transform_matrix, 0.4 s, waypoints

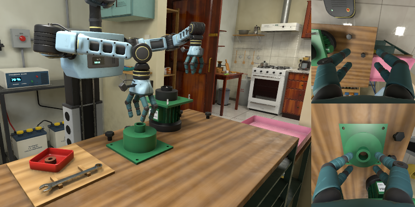R 540 -156 1008, 0 0 -100, -100 7 0, 46, tips 19 -29 131, 19 33 131, -19 32 131, -19 -34 131. L 446 349 1126, 0 0 -100, 2 100 0, 56, tips 19 36 131, 19 -36 131, -19 -36 131, -19 36 131. Base. Camera 1072 -701 1253, -63 74 -25, 76 65 3
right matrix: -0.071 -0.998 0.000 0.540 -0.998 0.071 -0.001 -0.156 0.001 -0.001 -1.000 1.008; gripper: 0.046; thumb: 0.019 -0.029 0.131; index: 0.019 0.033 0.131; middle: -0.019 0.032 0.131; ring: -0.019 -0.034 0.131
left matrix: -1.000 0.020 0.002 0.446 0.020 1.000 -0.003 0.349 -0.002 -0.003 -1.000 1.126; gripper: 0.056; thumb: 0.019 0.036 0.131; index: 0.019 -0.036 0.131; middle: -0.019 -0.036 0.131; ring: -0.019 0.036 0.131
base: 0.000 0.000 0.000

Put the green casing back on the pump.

right matrix: -0.071 -0.997 0.001 0.541 -0.997 0.071 -0.001 -0.157 0.001 -0.001 -1.000 0.998; gripper: 0.029; thumb: 0.019 -0.020 0.129; index: 0.019 0.018 0.128; middle: -0.019 0.017 0.128; ring: -0.019 -0.018 0.128
left middle: -0.019 -0.037 0.131
